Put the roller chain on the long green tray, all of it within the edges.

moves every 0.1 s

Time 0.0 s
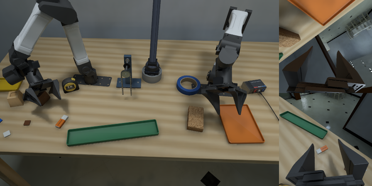C547 R413651377549549428430473434075 L579652364488553416566441454075

L500500500500500500496
L495497500501502501500
L486493499502505502496
L475487499504509503500
L466481499506512505496
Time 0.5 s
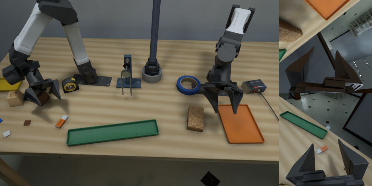C547 R413651377549549428430473434075 L573648363480554418564444447063

L456478501508514506500
L449478503509516506495
L444479508510518505500
L442479512511518505496
L441480516512518504500
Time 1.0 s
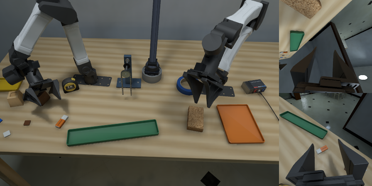C547 R413651377549549428430473434075 L548637366455562436551458425054

L443483518512517503496
L445485521512517502500
L446485525512517502496
L448487529512516502500
L449490533512515501496
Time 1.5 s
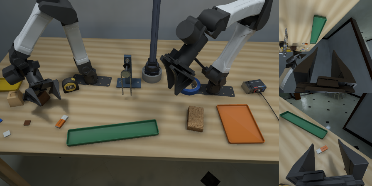C547 R413651377549549428430473434075 L523630376438569462529475408042

L449492536512515499500
L449493538511515499496
L452495541511514498500
L456498542511513497500
L461501540510512497500
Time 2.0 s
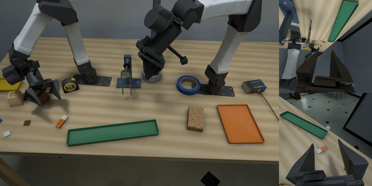C547 R413651377549549428430473434075 L500627394434574489507491401038

L465504537509511497500
L472506531507508498500
L480508523505506498500
L488507515
L494504508502501499500
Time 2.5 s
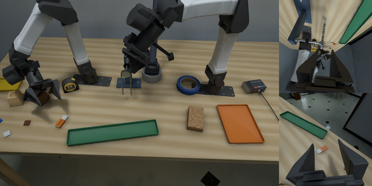C547 R413651377549549428430473434075 L490630405436577502496499400038

L497501503
hold
hold
L495501502501501502500
L489503505502501503500
L484506506503501504500
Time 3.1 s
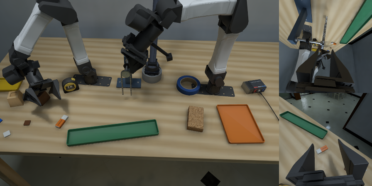C547 R413651377549549428430473434075 L488630406435576503495500400038

L482509507504501504500
L484509506503501503500
L489509505
L493506503
hold
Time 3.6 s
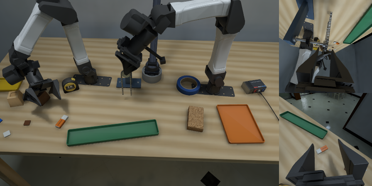C547 R413651377549549428430473434075 L482634408432573506494503400038

hold
L499501501501500501493
hold
L499500501500500501493
hold
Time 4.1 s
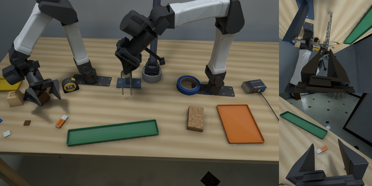C547 R413651377549549428430473434075 L482635408432573507494503400025

L499499500500500500493
hold
L499499500500500500493
hold
L500500500500500500496
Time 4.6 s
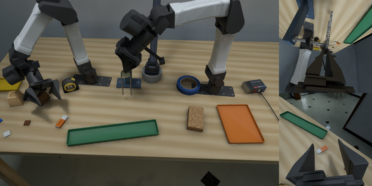C547 R413651377549549428430473434075 L482634408432573507494503400011

hold
L500500500501500500497
hold
hold
L500500502500500500500
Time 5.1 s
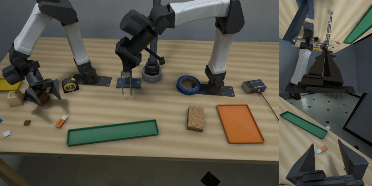C547 R413651377549549428430473434075 L482634408432573507494503400004

hold
L500500500500500500504
hold
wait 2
L500495500
L501489500
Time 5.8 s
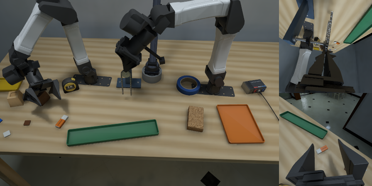C547 R413651377549549428430473434075 L482633408432573506494503400004

L500482499
L499477498
L499475494
L499477488
L499484480501500500500
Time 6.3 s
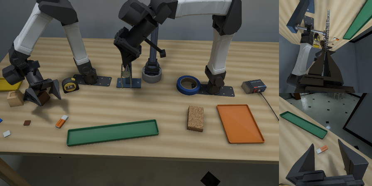C547 R413651377549549428430473434075 L481623405432573506494503400004

L499491474501499500500
L502498468500498500500
L505502462500496501500
L508507456500494501500
L511511453500492501500
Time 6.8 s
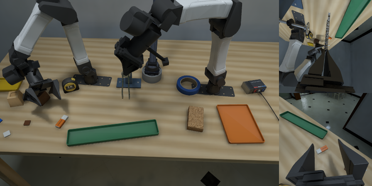C547 R413651377549549428430473434075 L483623388431572502501504400004

L514514451500492501500
L516515451500492502500
L515515457500494502500
L513516465500496501500
L508515476
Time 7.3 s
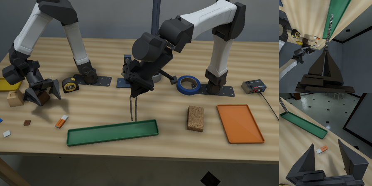C547 R413651377549549428430473434075 L490630370430572495512504401004

L504513485
L501508492
hold
hold
hold
